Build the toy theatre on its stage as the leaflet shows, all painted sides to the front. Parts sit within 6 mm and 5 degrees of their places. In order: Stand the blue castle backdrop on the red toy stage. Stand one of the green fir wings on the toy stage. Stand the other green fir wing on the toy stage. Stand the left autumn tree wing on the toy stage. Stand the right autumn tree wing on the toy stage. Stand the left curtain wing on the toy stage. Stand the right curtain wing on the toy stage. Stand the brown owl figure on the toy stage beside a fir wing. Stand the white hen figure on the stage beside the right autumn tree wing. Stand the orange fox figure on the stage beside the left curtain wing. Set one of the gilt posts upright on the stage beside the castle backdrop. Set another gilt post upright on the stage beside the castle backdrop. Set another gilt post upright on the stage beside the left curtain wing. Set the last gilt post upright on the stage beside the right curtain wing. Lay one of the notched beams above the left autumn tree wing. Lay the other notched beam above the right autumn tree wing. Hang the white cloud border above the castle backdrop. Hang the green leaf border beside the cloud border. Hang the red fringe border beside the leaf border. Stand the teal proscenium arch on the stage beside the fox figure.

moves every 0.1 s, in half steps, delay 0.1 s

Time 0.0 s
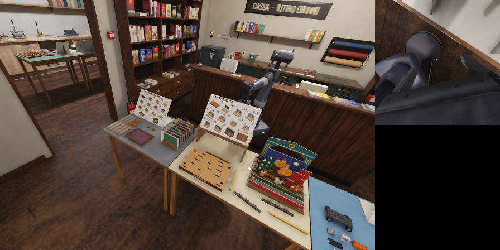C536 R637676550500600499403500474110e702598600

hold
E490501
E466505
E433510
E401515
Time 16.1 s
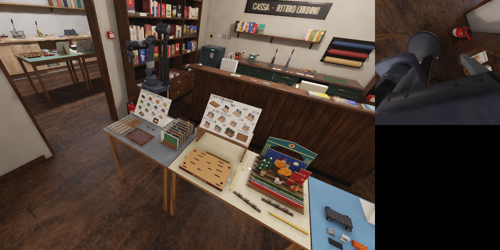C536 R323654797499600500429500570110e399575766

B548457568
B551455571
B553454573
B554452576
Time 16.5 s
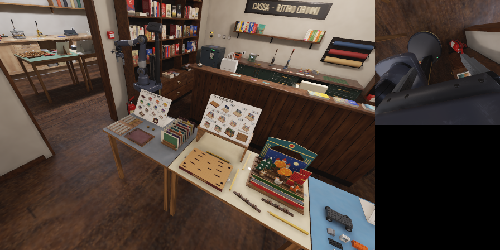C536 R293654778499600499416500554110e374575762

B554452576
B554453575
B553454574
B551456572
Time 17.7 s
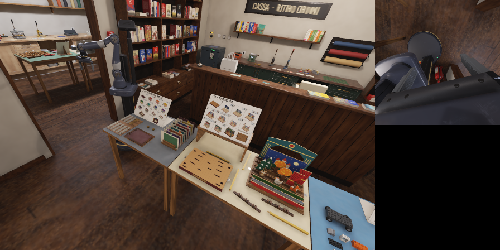C536 R236654689500600499400500495110e310575723

B519482527
B513486520
B508491513
B504496506
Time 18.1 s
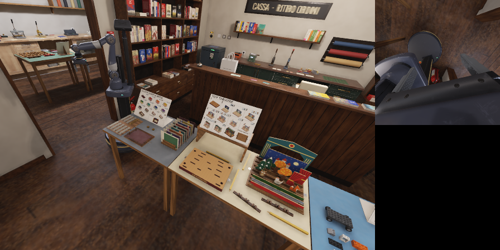C536 R232654673500600499401500486110e303575714

B503497503
B505494504
B509488507
B513482511
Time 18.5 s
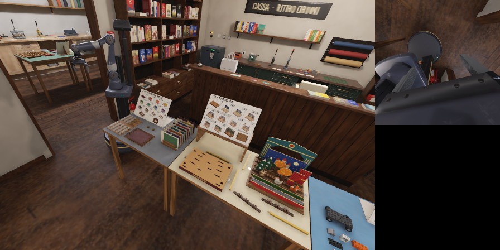C536 R232654671500600499401500485110e302575713

B517476515
B521472518
B525468521
B529463523
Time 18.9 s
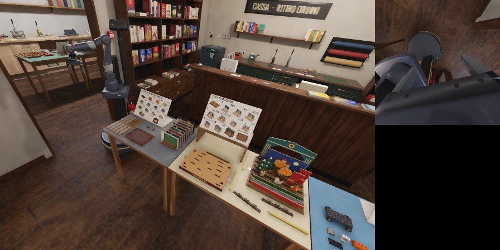C536 R225654660500600499402500481110e294575704

B531459526
B534456528
B536453530
B539450533
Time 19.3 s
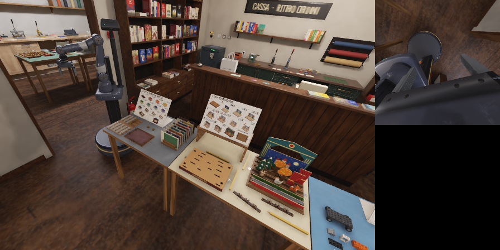C536 R215654638500600499404500473110e280575688

B541447535
R499500497 B543445535
B543445535
B544444536
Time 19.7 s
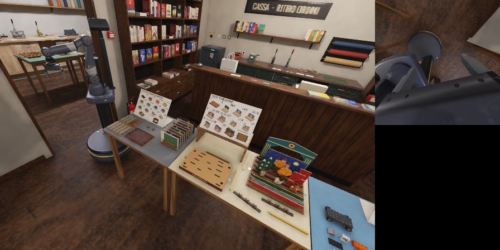C536 R205654609500600499407500463110e264575665

B544443537
B545443537
B543445536
B542446535
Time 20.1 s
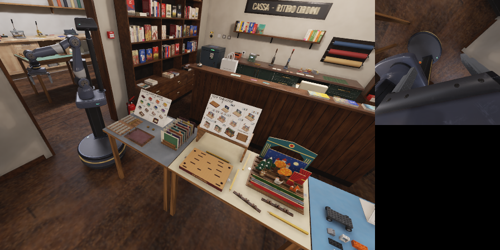C536 R197654576500600499412500453110e250575639

B541447534
B539450532
B537452531
B534456528
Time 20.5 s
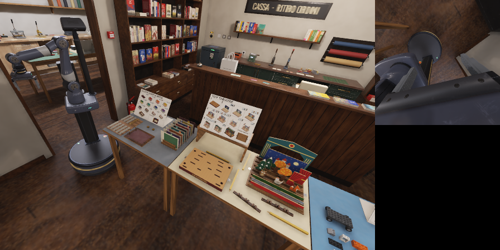C536 R193654545500600499417500444110e239575613

B532459526
B528464524
B524468521
B521472518
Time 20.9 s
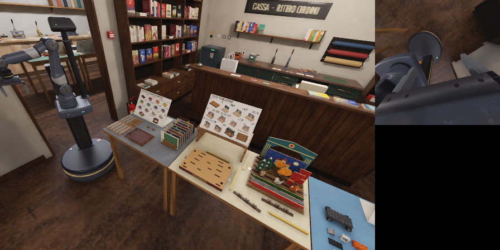C536 R192654520500600499422500438110e233575592

B517477515
B513482511
B510487508
B506493505
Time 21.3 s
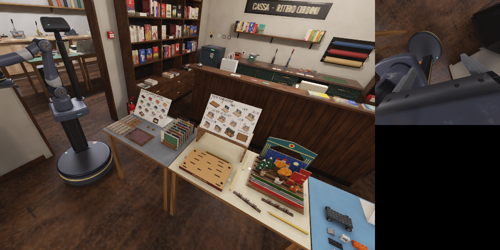C536 R193654506500600499425500434110e230575580

B503497503
B504496504
B509492508
B515487514
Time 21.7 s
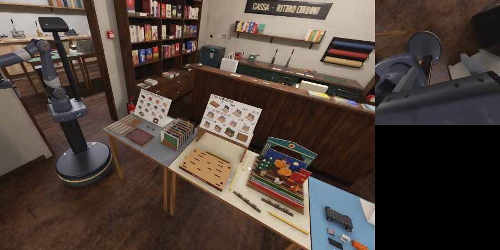C536 R194654504500600499426500433110e229575577

B520483519
B526478524
B531474529
B536470534
